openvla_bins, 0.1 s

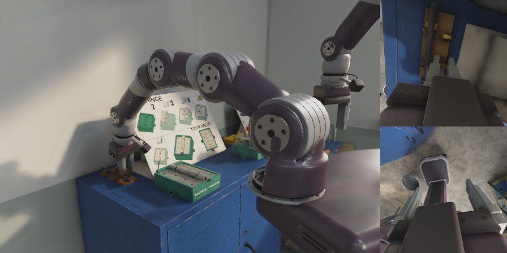R 406 2 828, 2 97 25, 93 -11 36, 94. L -225 146 985, -10 83 55, 66 -36 66, 19. Base. Camera 418, -2 -97 -25

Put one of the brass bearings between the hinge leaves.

128 128 128 128 128 128 255 134 123 115 128 128 128 46 128 128 128
